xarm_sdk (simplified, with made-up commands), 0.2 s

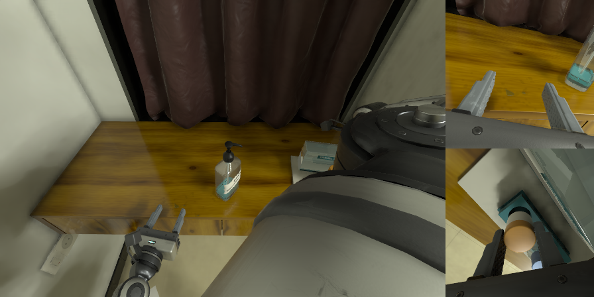R 79 -583 861, 0 0 -100, 12 -99 0, 36. L 383 -150 812, 52 -84 -17, -85 -53 0, 62. Base. Head -48 45. Camera 94 -61 1338, 47 -52 -71, -74 -67 0
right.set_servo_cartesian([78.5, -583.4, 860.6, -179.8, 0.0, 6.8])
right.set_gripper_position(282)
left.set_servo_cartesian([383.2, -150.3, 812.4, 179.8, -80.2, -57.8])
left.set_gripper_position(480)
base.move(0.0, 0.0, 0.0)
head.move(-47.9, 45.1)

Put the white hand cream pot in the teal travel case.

right.set_servo_cartesian([78.5, -583.4, 852.6, -179.8, 0.1, 6.9])
right.set_gripper_position(222)
left.set_servo_cartesian([383.2, -150.3, 812.1, 179.8, -80.2, -57.8])
base.move(-0.3, 0.0, 0.0)
